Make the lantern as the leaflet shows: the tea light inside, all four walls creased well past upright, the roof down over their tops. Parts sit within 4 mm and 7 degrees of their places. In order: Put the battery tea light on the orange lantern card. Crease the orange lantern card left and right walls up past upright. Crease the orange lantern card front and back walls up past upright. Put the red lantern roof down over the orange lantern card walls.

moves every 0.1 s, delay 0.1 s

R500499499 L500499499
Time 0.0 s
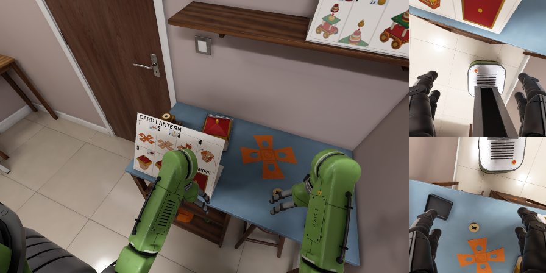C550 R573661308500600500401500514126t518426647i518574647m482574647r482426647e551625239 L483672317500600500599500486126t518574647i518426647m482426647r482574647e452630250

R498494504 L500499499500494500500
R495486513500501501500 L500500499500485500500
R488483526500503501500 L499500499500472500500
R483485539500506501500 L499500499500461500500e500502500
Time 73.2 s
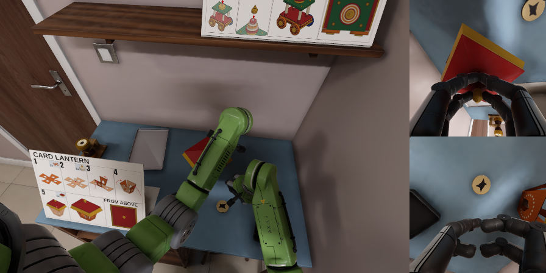C550 R532680328493597522436478574000t500500647i518511608m482511608r482489608e548638240 L505658364475593527459515410000t518506644i518496644m482486646r482514646e479627288

Lt500497499i500505498m500512495r500488495
Lt500504501i500496502m500504499r500496499
hold
hold
Lt500496498i500506497m500511495r500489495
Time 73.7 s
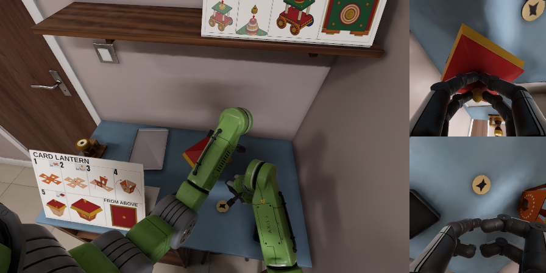C550 R532680328493597522436478574000t500500647i518511608m482511608r482489608e548638240 L505658364475593527459515410000t518509644i518493645m482485647r482515647e479627288

Lt500487494i500518490m500523489r500477489
Lt500480490i500527483m500532482r500468482
Lt500486493i500520488m500527486r500473486
Lt500494497i500510495m500517493r500483492
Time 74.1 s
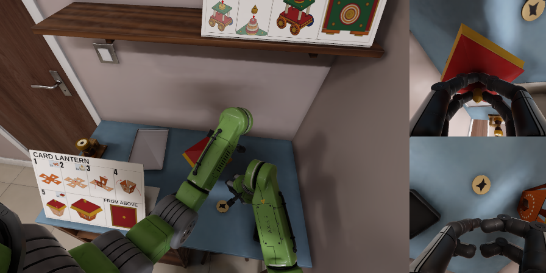C550 R532680328493597522436478574000t500500647i518511608m482511608r482489608e548638240 L505658364475593527459515410000t518506643i518496643m482487646r482514646e479627288

Lt500501500i500501500m500507497r500493497
Lt500504502i500497502m500504499r500496499
Lt500503501i500497501m500504499
hold
Lt500491496i500511494m500517493r500482493
Lt500483491i500523486m500528485r500471485
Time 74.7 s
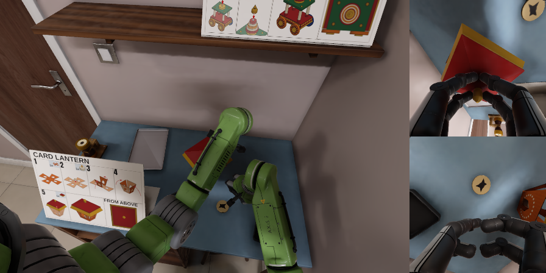C550 R532680328493597522436478574000t500500647i518511608m482511608r482489608e548638240 L505658364475593527459515410001t518510645i518493645m482485646r482515647e479627288

Lt500481490i500525484m500531482r500468482
Lt500490495i500515492m500522489r500478489
Lt500497499i500505498m500512495r500488495
Lt500503501i500497502m500504499r500496499
Lt500503501i500497502m500504499
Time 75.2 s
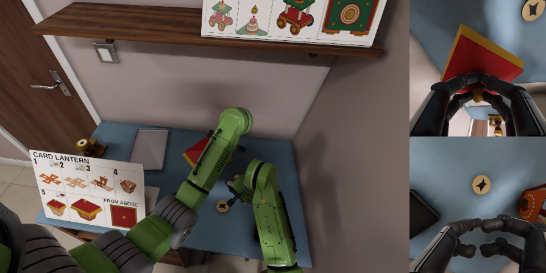C550 R532680328493597522436478574000t500500647i518511608m482511608r482489608e548638240 L505658364475593527459515410000t518507644i518495644m482486646r482514646e479627288

hold
L499503498501502500500t500498499i500503499m500509497r500491497
L498510498502507501500t500489495i500516492m500521491r500479491
L497515498502508501500t500481490i500526484m500531483r500469483
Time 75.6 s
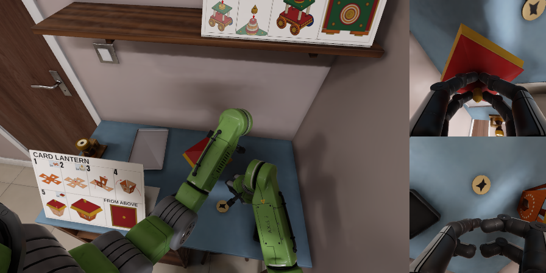C550 R532680328493597522436478574000t500500647i518511608m482511608r482489608e548638240 L505660364475593528457515411000t518508644i518494645m482486646r482515647e479627287

L498513498501505500500t500484492i500522486m500529485r500471484
L499509501t500492496i500512493m500519491r500480491
L501504506t500499500i500502499m500509497r500491497
L502501510t500503501i500497501m500504499r500496499
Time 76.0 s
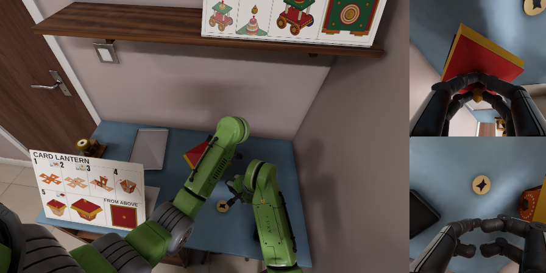C550 R532680328493597522436478574000t500500647i518511608m482511608r482489608e548638241 L505665364477592530451516414000t519506644i518495644m482486646r482514646e477630285

L503500511500500500500t500503501i500497501
L502501509499500500500r500495498
L501501506497500501500t500494497i500509496m500515494r500485494
L500502505496500501500t500485492i500521488m500526487r500474487
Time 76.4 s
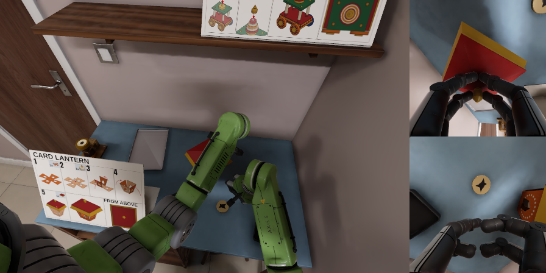C550 R532680328493597522436478574000t500500647i518511608m482511608r482489608e548638240 L506666369476593529451514414000t518509645i518493645m482485647r482515647e479628288

L500504504495500501500t500481490i500526484m500532482r500468482
L500505503494500501500t500488494i500517490m500524488r500476488
L501505502493500501500t500496498i500507497m500514494r500486494
L500506499494500501500t500503502i500497502m500504499r500496499
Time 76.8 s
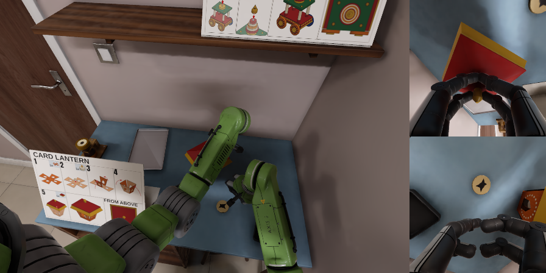C550 R532680328493597522436478574000t500500647i518511608m482511608r482489608e548638240 L506668371474594521451506413000t518506644i518496643m482486646r482514646e481625293

L498507495496501501500t500504501i500497502
L498506493i500497501
L499505495t500498499i500503499m500509497r500491497
L499504498t500488494i500516491m500521490r500479490
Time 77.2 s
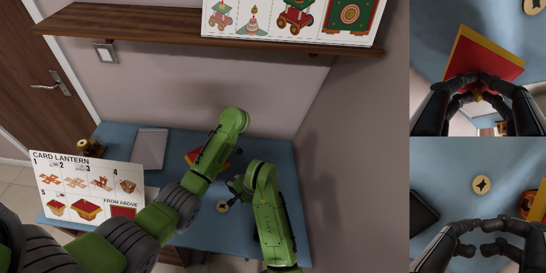C550 R532680328493597522436478574000t500500647i518511608m482511608r482489608e548638240 L506671369473595516450501413001t518510645i518493645m482485647r482515647e481623294

Lt500480490i500526484m500531483r500469483
Lt500484492i500522487m500528485r500471485
Lt500492496i500512493m500519491r500481491
Lt500499500i500503499m500509497r500490497
Lt500504501i500497502m500503499r500496499
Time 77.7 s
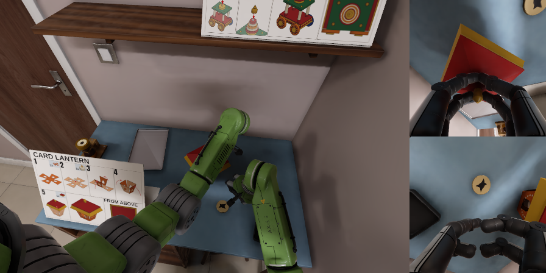C550 R532680328493597522436478574000t500500647i518511608m482511608r482489608e548638240 L506672369473595516450501413000t518506644i518495644m482487646r482514646e481624294

Lm500504499
Li500498501
Lt500495498i500506497m500511496r500489496
Lt500486494i500518490m500523490r500477490
Lt500480490i500526483m500531483r500468483
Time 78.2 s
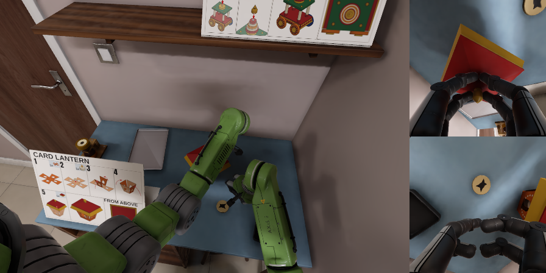C550 R532680328493597522436478574000t500500647i518511608m482511608r482489608e548638240 L506672369473595516450501413000t518509644i518494645m482486646r482515646e481624294

Lt500485492i500521487m500527485r500472485
Lt500493497i500512494m500518492r500481492
Lt500501500i500502499m500508497r500492497
Lt500504501i500497501m500504499r500496499
Li500497501m500504499
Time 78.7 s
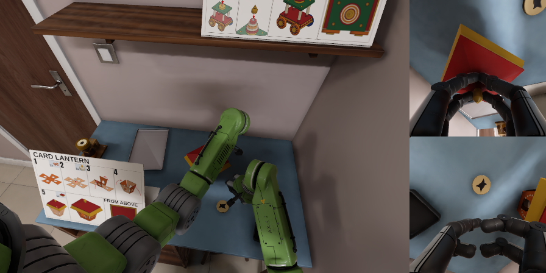C550 R532680328493597522436478574000t500500647i518511608m482511608r482489608e548638240 L506672369473595516450501413000t518507644i518495644m482486646r482515646e481624294

hold
Lt500495498i500507497m500512495r500487495
Lt500486494i500519490m500524489r500476489
Lt500480490i500527484m500531483r500468483
Lt500486493i500519489m500526487r500474487
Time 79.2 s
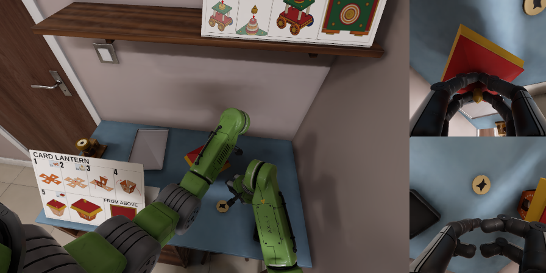C550 R532680328493597522436478574000t500500647i518511608m482511608r482489608e548638240 L506672369473595516450501413000t518507644i518495644m482486646r482514646e481624294

Lt500494497i500510495m500516493r500483493
Lt500502500i500500501m500506498r500494498
Lt500503501i500497502m500504499r500496499
Li500497501
Lt500498499i500502499m500508497r500491497
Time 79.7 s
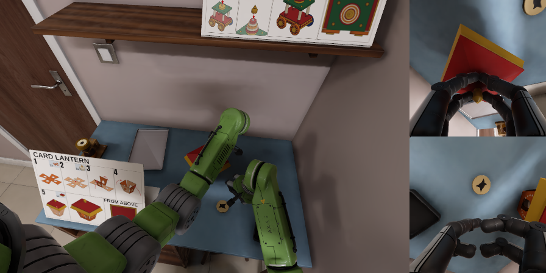C550 R532680328493597522436478574000t500500647i518511608m482511608r482489608e548638240 L506672369473595516450501413000t518509645i518494645m482485646r482515646e481624294

Lt500489495i500515492m500520491r500479491
Lt500481490i500526484m500531483r500469483
Lt500483491i500524485m500530484
Lt500491495i500514492m500521490r500479490
Lt500499499i500504498m500511496r500489496
Lt500504501i500497501m500504499r500496499
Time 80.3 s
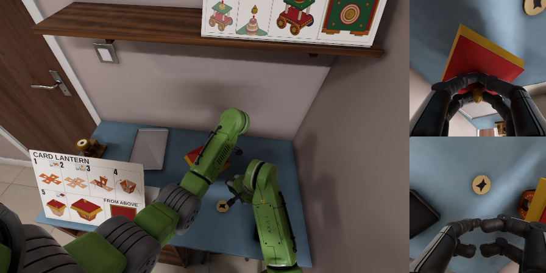C550 R532680328493597522436478574000t500500647i518511608m482511608r482489608e548638240 L506672369473595516450501413000t518506644i518495644m482486646r482514646e481624294

Li500496501
Li500497501
Lt500495498i500507497m500512495r500487495
Lt500486494i500519490m500524489r500476489
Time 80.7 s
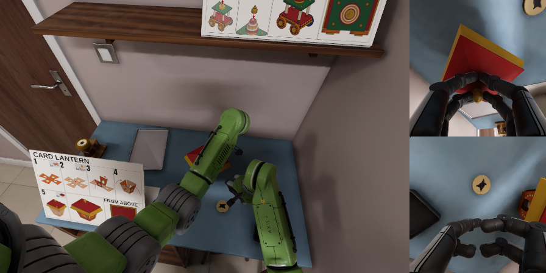C550 R532680328493597522436478574000t500500647i518511608m482511608r482489608e548638240 L506672369473595516450501413001t518509645i518492645m482485646r482515646e481624294

Lt500481490i500527484m500531483r500468483
Lt500487493i500519489m500526487r500474487
Lt500494497i500509495m500516493r500484493
Lt500502501i500499501m500506498r500494498
Lt500503501i500497502m500504499r500496499
Lt500503501
Lt500501500i500499500m500506498r500494498
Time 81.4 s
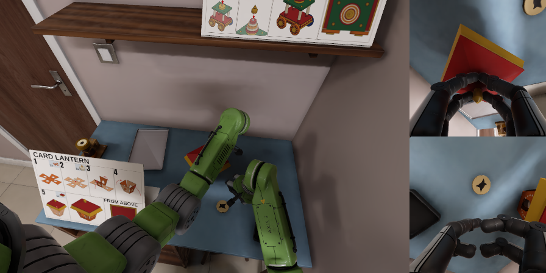C550 R532680328493597522436478574000t500500647i518511608m482511608r482489608e548638240 L506672369473595516450501413000t518508645i518494645m482486646r482515646e481624294

Lt500491495i500513493m500518492r500482492
Lt500482491i500524485m500529485r500471485
Lt500482490i500525484m500531483r500469483
Lt500491495i500514491m500523489r500477489
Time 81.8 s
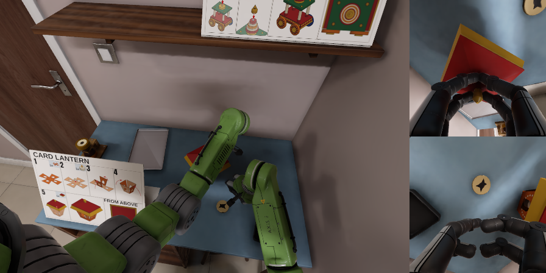C550 R532680328493597522436478574000t500500647i518511608m482511608r482489608e548638240 L506672369473595516450501413000t518506643i518496643m482487646r482514646e481624294

Lt500508500i500494500m500505497r500494497
Lt500521503i500478504m500491501r500509501
Lt500522503i500475505m500488501r500511501
Lt500515502i500481503m500487501r500512501
Lt500505500m500493500r500506500
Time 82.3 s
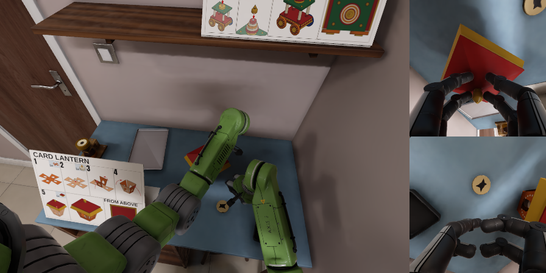C550 R532680328493597522436478574000t500500647i518511608m482511608r482489608e548638240 L506672369473595516450501413027t518523646i518480646m482481646r482520646e481624294

Lt500500501i500498500m500498500r500502500
Lt500499501i500501500m500501500
Lt500498500
hold
Li500501500
Lt500499500
L500495499i500501500
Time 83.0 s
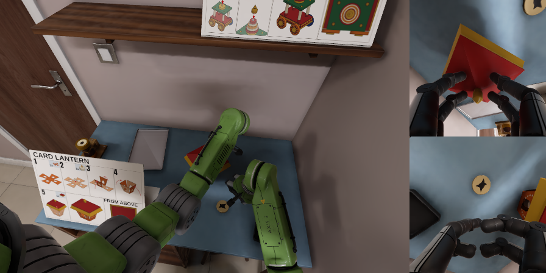C550 R532680328493597522436478574000t500500647i518511608m482511608r482489608e548638240 L506672369473595516450501413037t518526646i518474647m482475647r482526647e481624294

L500490498i500501500
L500484498
L499480499
L498479496500499500500
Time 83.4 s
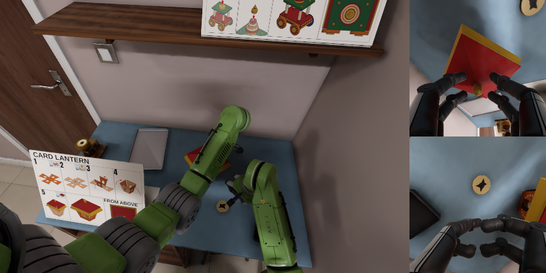C550 R532680328493597522436478574000t500500647i518511608m482511608r482489608e548638240 L506667369474595516450501413035t518526646i518474647m482475647r482526647e481623294

L496480491
L492483481501498500500
L489486471501497500500
L486491464501495500500
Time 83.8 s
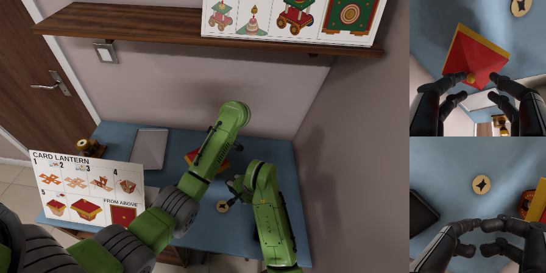C550 R532680328493597522436478574000t500500647i518511608m482511608r482489608e548638240 L503659363474595517452503412035t518526646i518475647m482475647r482525647e480623292

L485494464501494499500
L488498471501494499500
L492500481500494500500
L495501491
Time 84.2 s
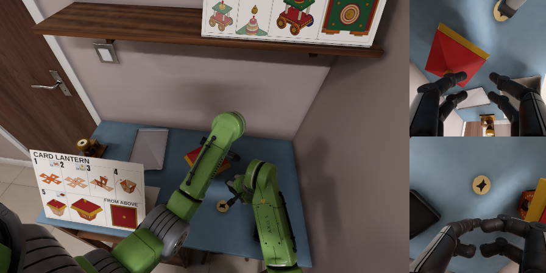C550 R532679328493597522436478574000t500500647i518511608m482511608r482489608e548638241 L499657351474595518459506409035t518526646i518475647m482475647r482525647e475627282

Re500501501 Le497490496
hold
hold
hold
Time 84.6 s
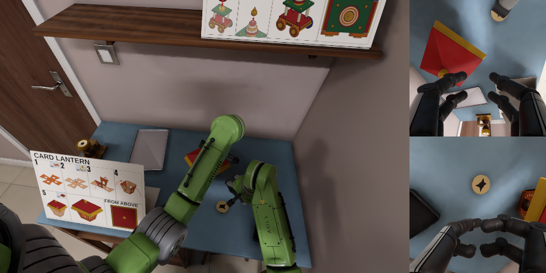C550 R532681328493597522436478574000t500500647i518511608m482511608r482489608e548639241 L498659349473595516461504408035t518526646i518475647m482475647r482525647e473625279

hold
hold
hold
hold
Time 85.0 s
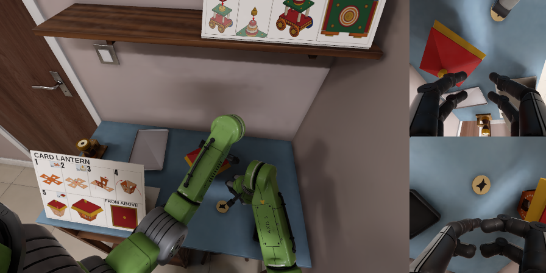C550 R532681328493597522436478574000t500500647i518511608m482511608r482489608e548639241 L498659349473595516461505408035t518526646i518475647m482475647r482525647e473625279

hold
hold
hold
hold
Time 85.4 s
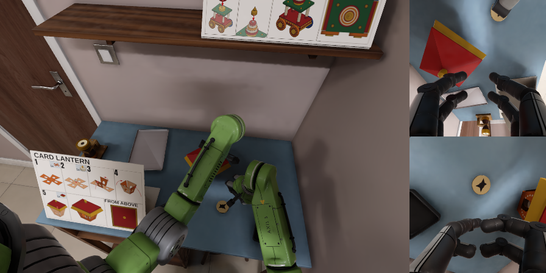C550 R532681328493597522436478574000t500500647i518511608m482511608r482489608e548639241 L498659349473595516461504408035t518526646i518475647m482475647r482525647e473625279

hold
hold
hold
hold
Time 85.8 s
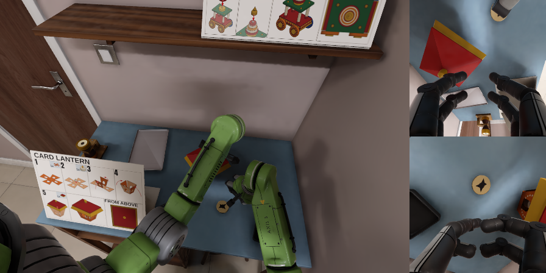C550 R532681328493597522436478574000t500500647i518511608m482511608r482489608e548639241 L498659349473595516461504408035t518526646i518475647m482475647r482525647e473625279

done
